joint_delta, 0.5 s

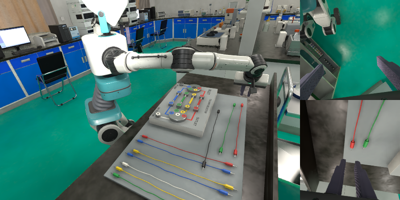R joints 103 54 -126 45 -35 59 117, 644 -481 97, 46 35 -82, -61 80 0, 21. L joints 158 73 -112 123 -49 115 -124, 260 320 305, 0 0 -100, 0 100 0, 128. Torso joints 304. Base. Camera -91 -968 558, 31 79 -52, 91 -41 -8

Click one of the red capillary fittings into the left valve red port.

R410495526488528444460500 B500500500
